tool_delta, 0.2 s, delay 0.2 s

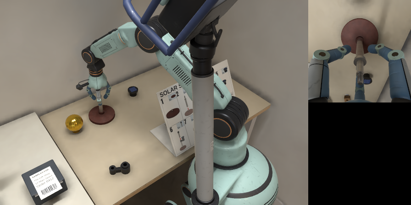R -243 908 1037, 0 100 0, -16 0 99, 42, tips 0 -29 147, 25 14 147, -25 15 146. Base. Camera 1020, 1 67 74, 100 -2 0

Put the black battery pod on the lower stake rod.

R500500446500500500506t500497500i501502500m497501500
